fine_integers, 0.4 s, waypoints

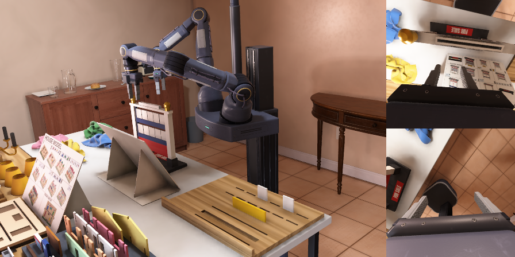R 269 -412 297, 0 0 -100, -52 -85 0, 110. L 502 -71 351, 1 -1 -100, -39 92 -1, 46. Base. Camera 865 1778 737, -32 -90 -29, -93 35 -7
26947,-41192,29702,-30221,8564,2,11000,50153,-7063,35079,-6308,30711,-125,4626,0,0,0

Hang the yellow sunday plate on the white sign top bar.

26932,-41222,29696,-30233,8570,-30,11000,49033,940,32677,-13981,28166,-68,1926,13,4,4
